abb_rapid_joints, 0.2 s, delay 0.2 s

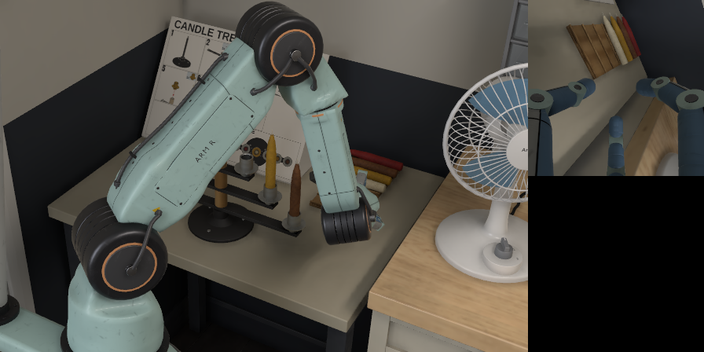R joints 38 30 128 -61 -61 81, 478 -173 118, 86 25 -45, 44 -81 39, 51, tips 0 -34 147, 29 17 146, -29 17 147. Torso joints 222. Base. Camera -771 -627 1039, 74 39 -55, 48 -88 2
MoveAbsJ [37.8,30.2,128.0,-60.9,-60.7,81.3], vmax, fine, tool0;
g_MoveTo 51.0;
Set_thumb [0.0,-33.8,146.6];
Set_index [28.8,16.7,146.2];
Set_middle [-29.0,16.8,146.7];
Set_torso [222.4];
Set_base [0.0,0.0,0.0];

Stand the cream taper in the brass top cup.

MoveAbsJ [27.3,27.4,121.5,-48.5,-38.1,72.8], vmax, fine, tool0;
g_MoveTo 50.9;
Set_thumb [0.0,-33.6,146.8];
Set_index [28.9,16.6,146.1];
Set_middle [-28.7,16.7,146.5];
Set_base [0.2,0.1,0.0];
